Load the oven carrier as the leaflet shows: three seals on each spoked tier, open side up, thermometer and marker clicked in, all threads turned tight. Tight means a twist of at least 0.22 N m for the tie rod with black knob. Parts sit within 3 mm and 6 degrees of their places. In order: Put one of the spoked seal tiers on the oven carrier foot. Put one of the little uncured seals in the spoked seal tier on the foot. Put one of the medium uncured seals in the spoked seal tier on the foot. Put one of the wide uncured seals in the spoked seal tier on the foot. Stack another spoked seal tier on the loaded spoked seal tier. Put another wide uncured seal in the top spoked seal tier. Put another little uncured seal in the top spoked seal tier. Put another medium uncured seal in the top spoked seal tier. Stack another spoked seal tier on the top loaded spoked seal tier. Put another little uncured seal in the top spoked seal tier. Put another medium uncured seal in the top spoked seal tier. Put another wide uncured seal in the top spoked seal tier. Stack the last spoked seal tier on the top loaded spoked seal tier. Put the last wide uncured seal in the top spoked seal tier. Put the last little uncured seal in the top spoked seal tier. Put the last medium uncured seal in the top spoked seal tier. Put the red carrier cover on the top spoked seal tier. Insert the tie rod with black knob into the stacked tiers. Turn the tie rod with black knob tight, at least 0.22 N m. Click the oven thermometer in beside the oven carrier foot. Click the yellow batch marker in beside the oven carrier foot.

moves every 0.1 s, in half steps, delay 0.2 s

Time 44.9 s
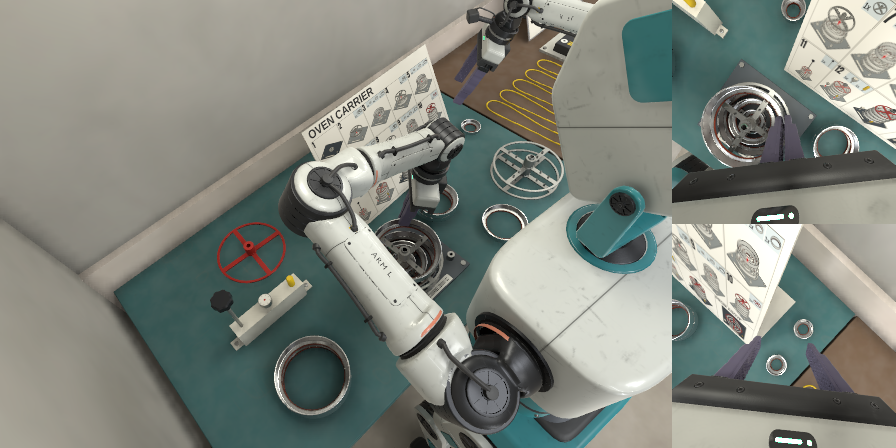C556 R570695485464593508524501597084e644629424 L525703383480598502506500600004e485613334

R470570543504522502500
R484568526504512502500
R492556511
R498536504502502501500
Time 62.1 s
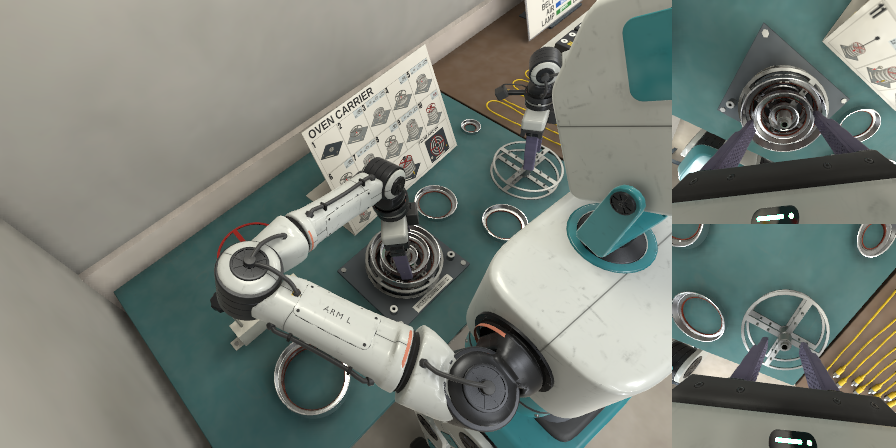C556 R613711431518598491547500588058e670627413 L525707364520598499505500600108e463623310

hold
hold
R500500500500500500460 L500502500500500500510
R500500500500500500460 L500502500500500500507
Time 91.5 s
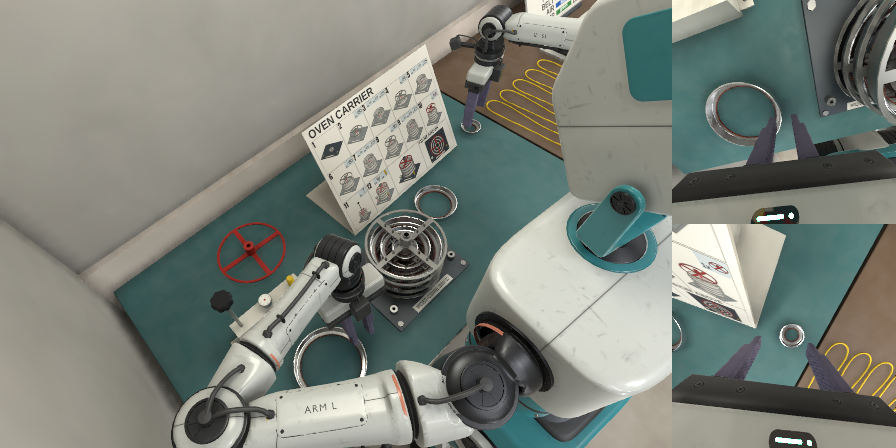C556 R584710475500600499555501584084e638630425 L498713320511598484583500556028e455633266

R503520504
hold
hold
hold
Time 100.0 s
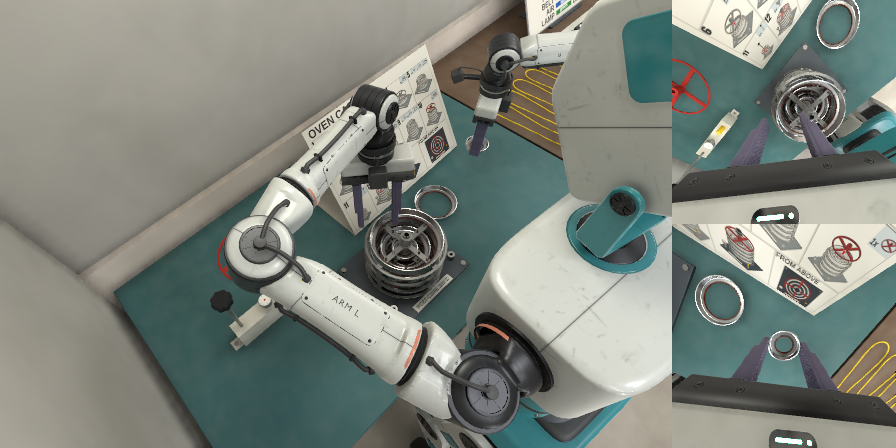C556 R577702437500600501540499592056e650624421 L506679368501599485600500505058e467615313

R456466404498486499500 L398524518505490503500
R450466406498486499500 L398528516508490502500
R445466407497488501500 L398530516508490502500
R443466411497488501500e426464495 L398532516505492503500e495518493
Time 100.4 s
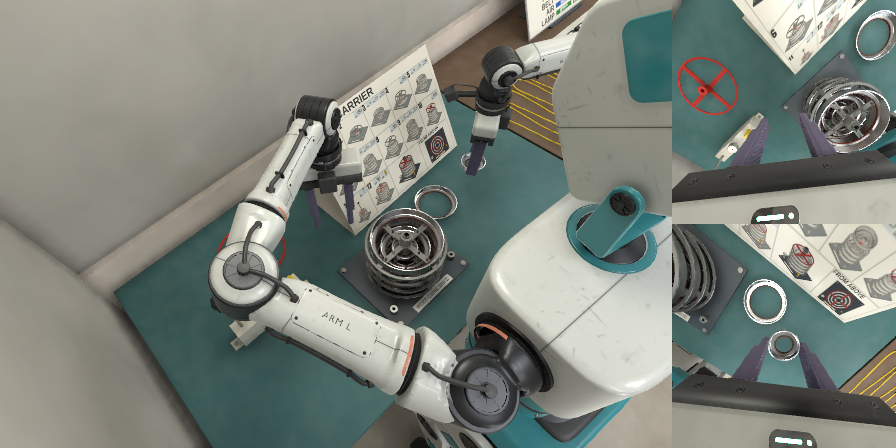C556 R569695416500600501530499595056e643618422 L483683372502599489599499512058e462619307

R439468415497488501500 L402536518505492503500e496514498
R435466418500488500500 L402538518507490504500
R431466420500488500500 L402542518507490504500
R428468423499488502500 L405544517505492503500
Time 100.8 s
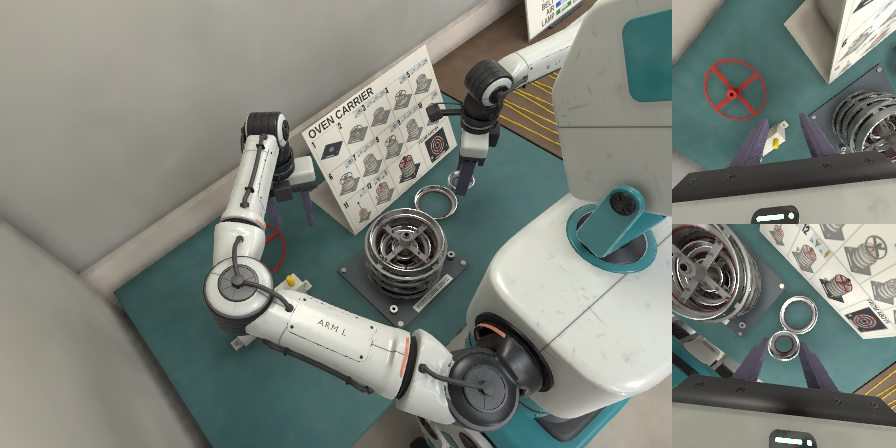C556 R557687396500600500522500598056e627611420 L461691375502600494598499519058e460623305

R424468426497488501500 L409548517505492503500
R422470429497488501500 L418552518505494503500
R420476428499490502500e414482452 L432554514505494503500
R430494436499492502500 L453552511
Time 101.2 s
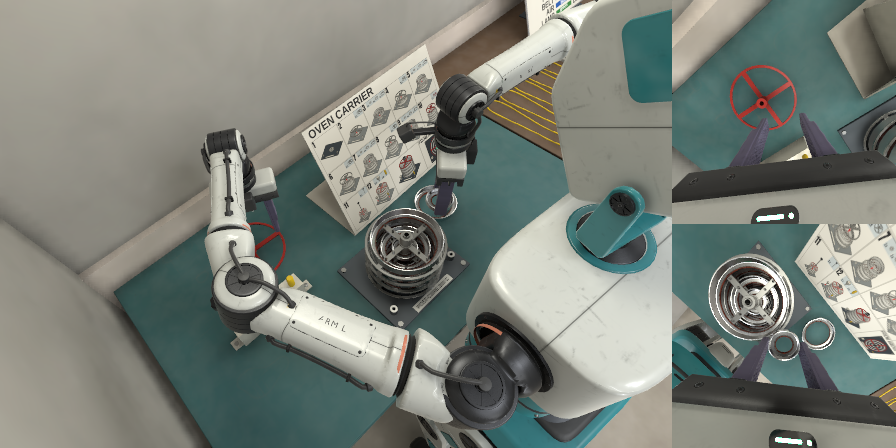C556 R541680379501600500513500599056e606606414 L440700379501600497597499525058e461630308

R447518451501494503500 L477544508
R469536470499496502500 L494532508
R486540488499498502500
R496530498 L501502503
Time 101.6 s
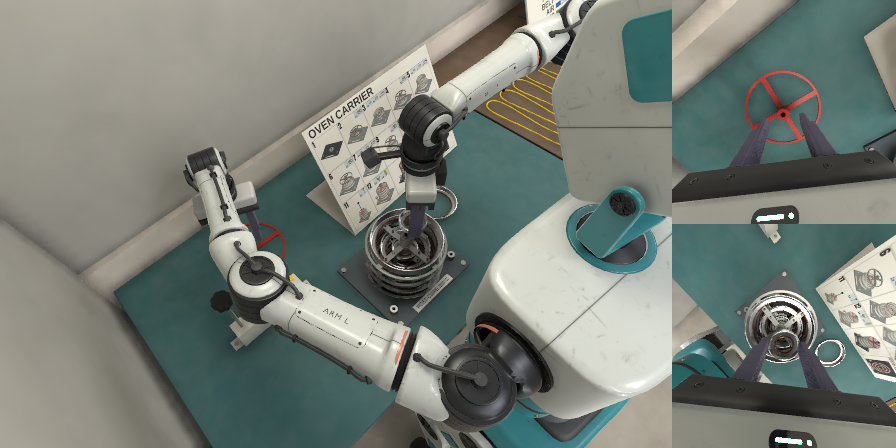C556 R526679365501600500506500600056e589604405 L429711380501600499596499528058e463637314

R502514501
hold
R500500500
hold
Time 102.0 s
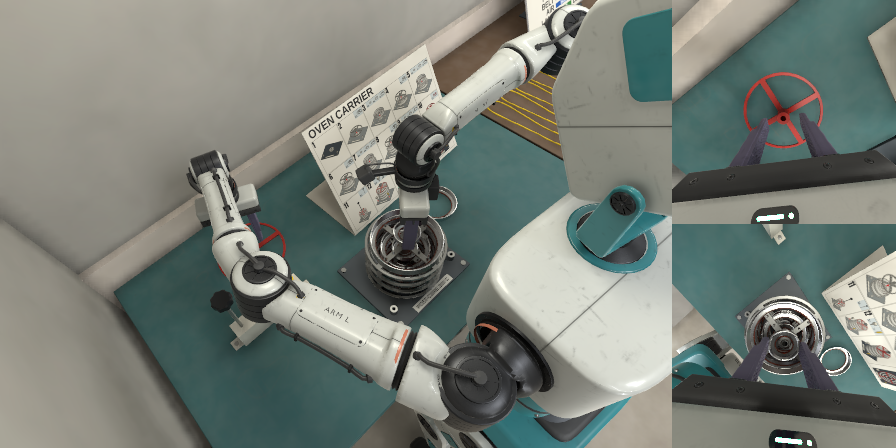C556 R524685364500600500505500600056e587607404 L429713381500600500596500528058e463638315

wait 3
R499504502
R501508503
R501518503
R500526500
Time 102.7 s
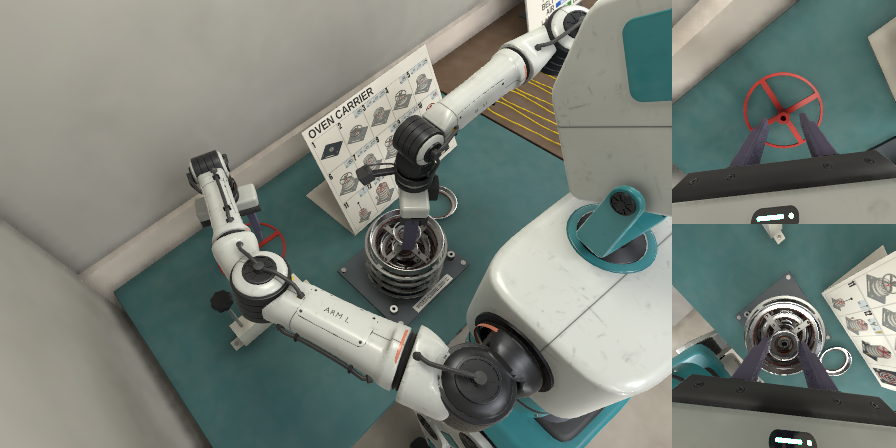C556 R524686364500600500505500600056e587607404 L429713381500600500596500528058e463638315

R500530500
R500528500
R500522500
R500516500
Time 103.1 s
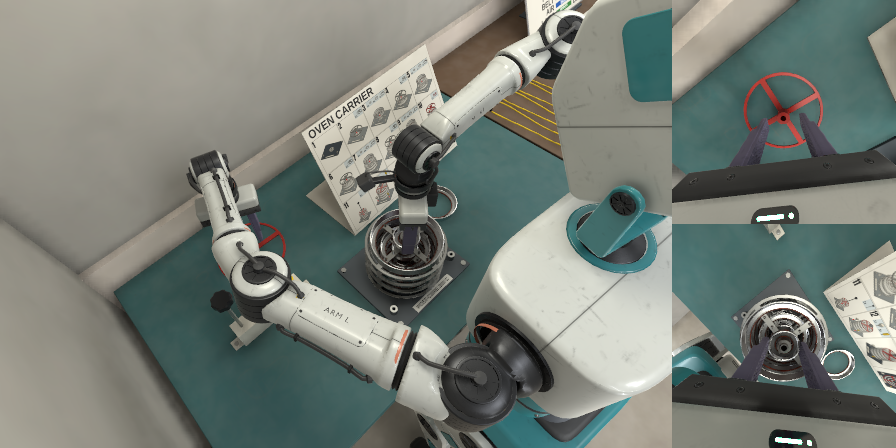C556 R524691364501600500505500600056e586610405 L429713381500600500596500528058e463638315

R500508500
hold
hold
R500502500500500500540
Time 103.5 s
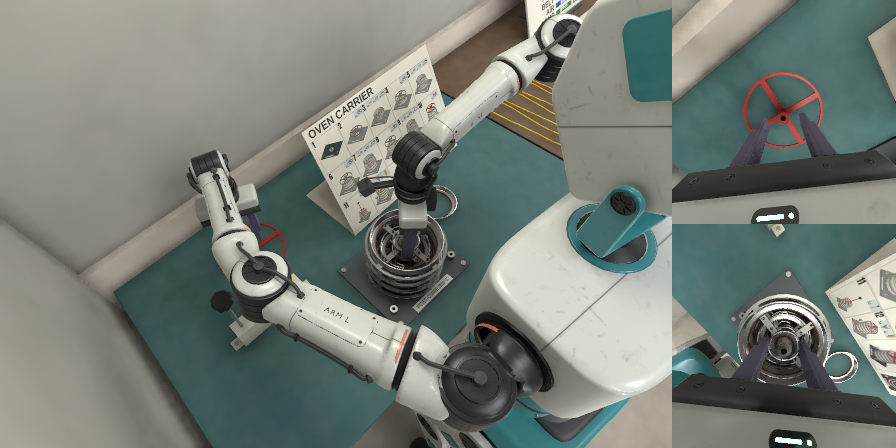C556 R524694364500600500505500600056e585611405 L429713381500600500596500528058e463638315

R500502500500500500540
R500502500500500500540
R500502500500500500540
R500500500500500500524
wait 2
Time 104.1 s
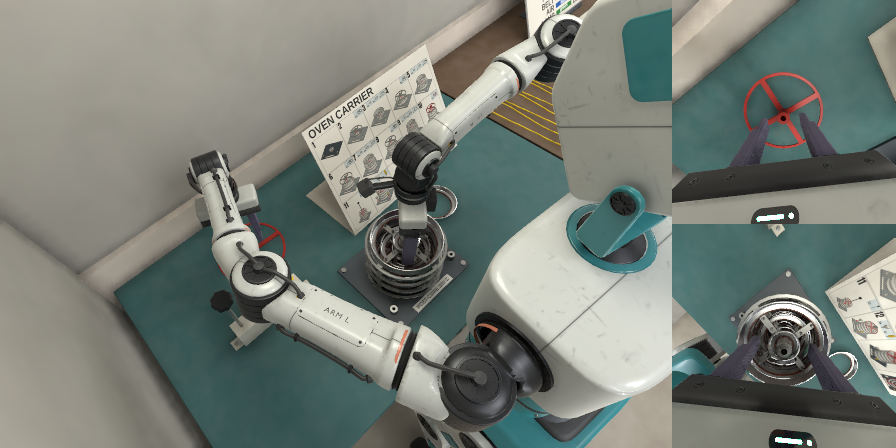C556 R524694364500600500505500600096e585611405 L429713381500600500596500528058e463638315

hold
hold
hold
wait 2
R500484500
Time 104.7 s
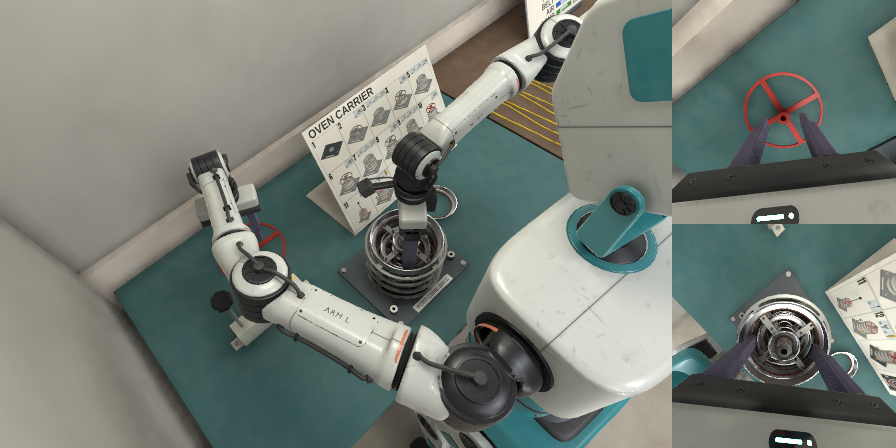C556 R524694364500600500505500600104e585611405 L429713381500600500596500528058e463638315

R500458500
R507438513500496500500
R521432534500488500500
R534450559500482500500
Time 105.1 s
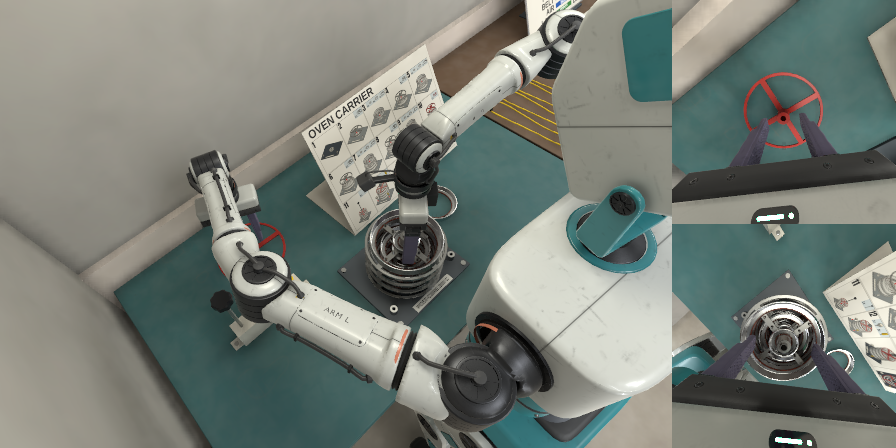C556 R524688364500600500505500600104e586610405 L429713381500600500596500528058e463638315

R545482581500476500500
R550514590500472500500
R551536591499470497500
R548550584501468498500e564534536
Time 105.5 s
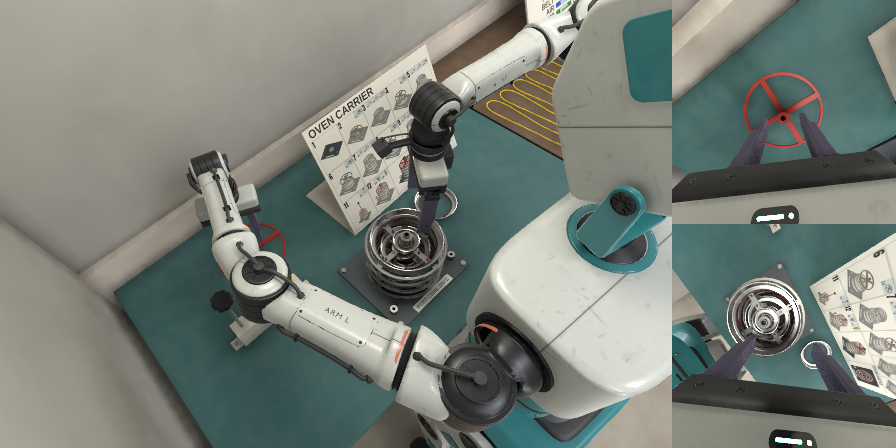C556 R532680379499600500490500599104e598607411 L429713381500600500596500528058e463638315

R544560580500468500500e559534529
R540570573500470500500e554542526
R539578568501470498500
R533578558503472499500
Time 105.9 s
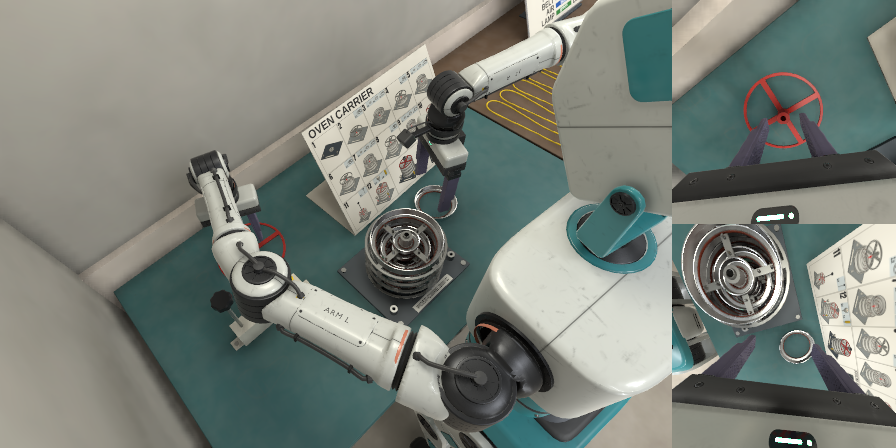C556 R542692397500600499466500594104e612615420 L429713381500600500596500528058e463638315

R526576545502478501500
R518566530500486500500
R509552516500494500500
R502534505
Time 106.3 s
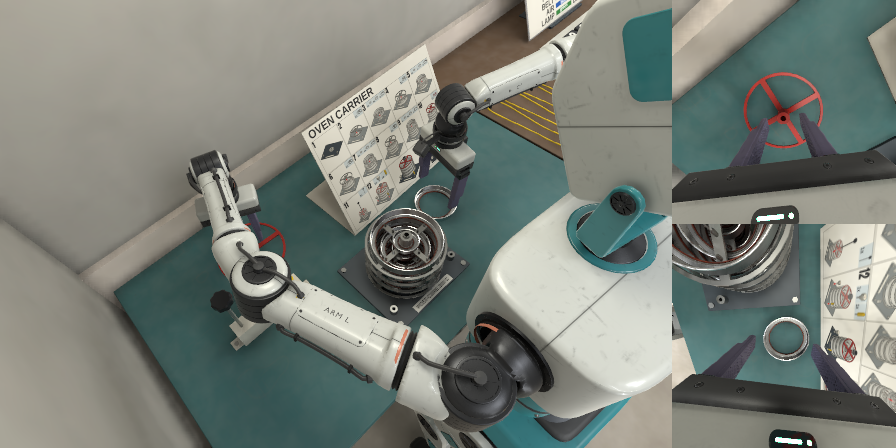C556 R549709408500600500449500586104e621625424 L429713381500600500596500528058e463638315

R499514502
hold
R500500500
hold
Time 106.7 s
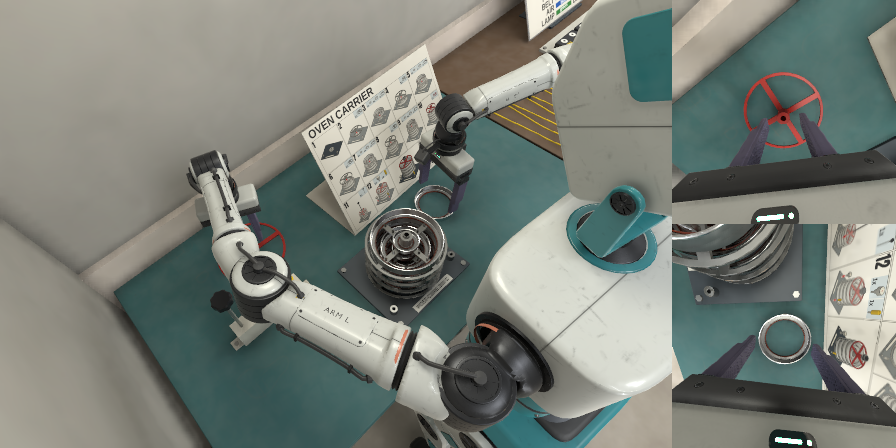C556 R550715410500600500448500585104e621629424 L429713381500600500596500528058e463638315

R500500500500500500524
hold
hold
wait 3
R500508500
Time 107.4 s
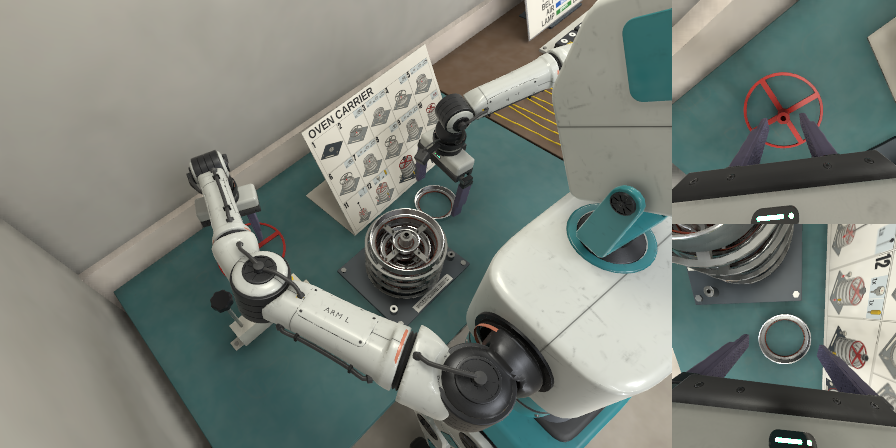C556 R550715410500600500448500585128e621629424 L429713381500600500596500528058e463638315

R497520501
R497530501
R499532502502500501500
R500528500
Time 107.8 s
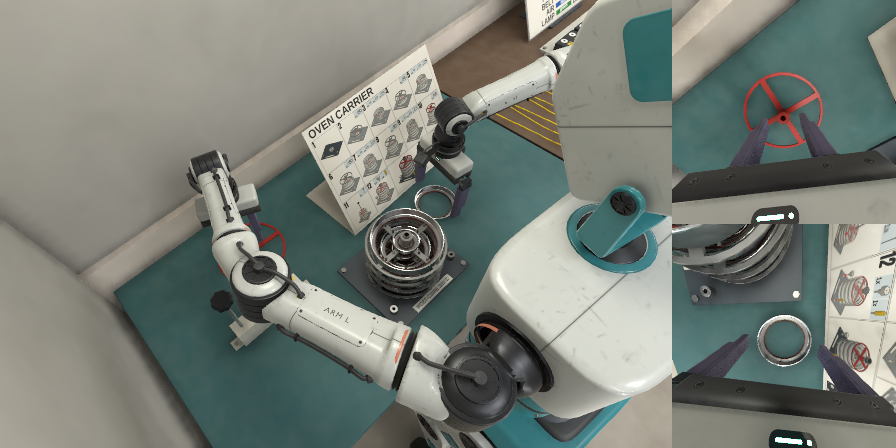C556 R549718410500600500448500585128e621630424 L429713381500600500596500528058e463638315

R500522500
R500514500
R500506500
hold
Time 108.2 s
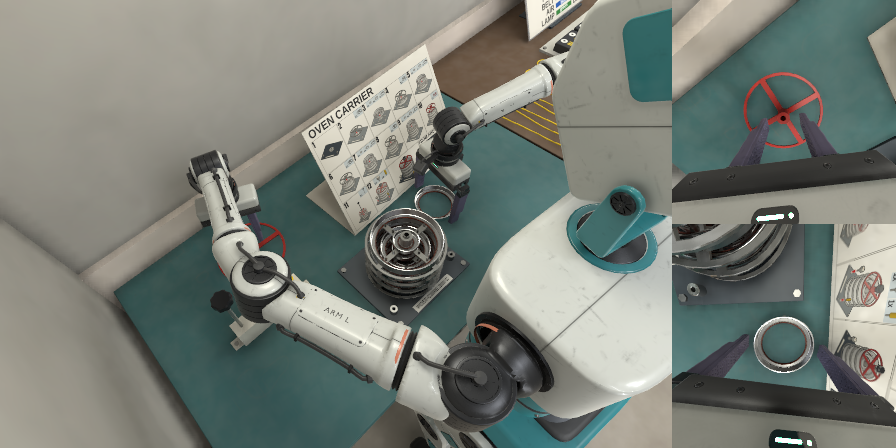C556 R549723410500600501448499585128e620633425 L429713381500600500596500528058e463638315

R500500500
hold
R500500500500500500460
R500500500500500500460
R500500500500500500460
R500500500500500500460
R500500500500500500490
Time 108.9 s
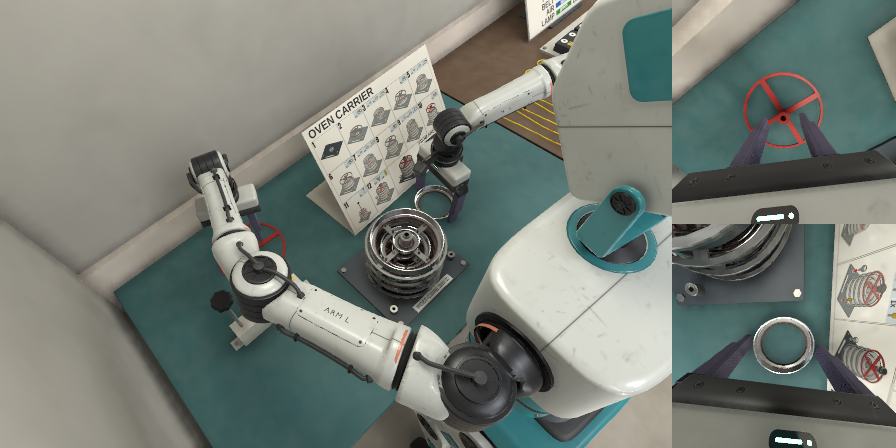C556 R549724410500600501448499585110e620634425 L429713381500600500596500528058e463638315

R500500500500500500490
R498486499500500500490
R497462496498502499500
R495436488498508499500e502462496
R489418478500514500500
